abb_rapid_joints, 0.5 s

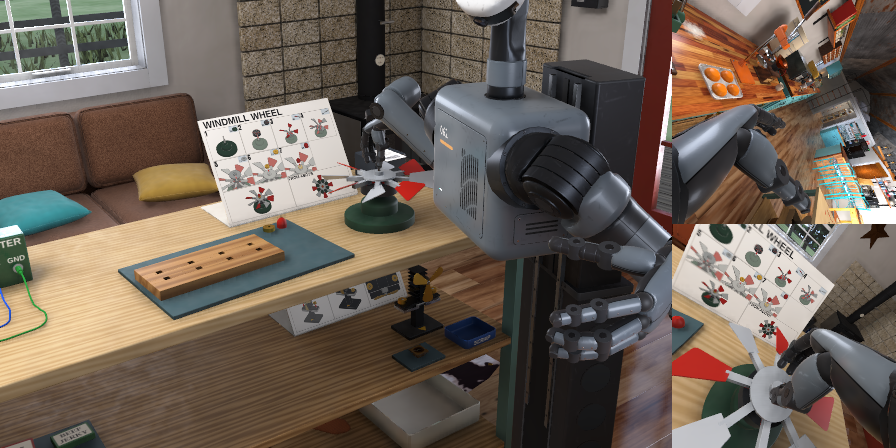R joints -32 14 70 131 26 -91 25, 81 -669 172, 3 -1 -100, 19 -98 2, 31, tips 17 24 123, 26 72 125, 6 71 125, -13 40 66. L joints -44 17 83 124 -70 65 -117, 235 530 408, 89 -45 -1, -42 -84 34, 96, tips 17 13 122, 29 -106 124, 6 -107 125, -18 -107 121. Torso joints 679. Base. Camera 623 1163 772, -21 -90 -38, -97 24 -3
T_ROB_R: MoveAbsJ [-32.0,13.9,70.2,130.6,26.4,-91.4,25.2], vmax, fine, tool0;
T_ROB_R: g_MoveTo 31.1;
T_ROB_R: Set_thumb [17.3,23.9,123.4];
T_ROB_R: Set_index [25.8,71.8,124.7];
T_ROB_R: Set_middle [5.6,71.2,124.5];
T_ROB_R: Set_ring [-13.1,40.1,66.2];
T_ROB_L: MoveAbsJ [-43.7,16.9,82.6,124.2,-70.4,64.5,-116.9], vmax, fine, tool0;
T_ROB_L: g_MoveTo 96.0;
T_ROB_L: Set_thumb [16.8,12.6,122.0];
T_ROB_L: Set_index [29.1,-105.9,123.5];
T_ROB_L: Set_middle [5.6,-106.9,124.6];
T_ROB_L: Set_ring [-18.0,-107.0,121.0];
Set_torso [678.5];
Set_base [0.0,0.0,0.0];

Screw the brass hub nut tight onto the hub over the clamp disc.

T_ROB_R: MoveAbsJ [-29.9,9.6,55.7,133.9,11.9,-74.2,22.5], vmax, fine, tool0;
T_ROB_R: g_MoveTo 40.0;
T_ROB_R: Set_thumb [17.1,17.1,123.9];
T_ROB_R: Set_index [25.9,76.1,124.9];
T_ROB_R: Set_middle [5.6,76.7,124.7];
T_ROB_R: Set_ring [-13.1,40.2,67.2];
Set_base [0.0,-0.1,0.0];
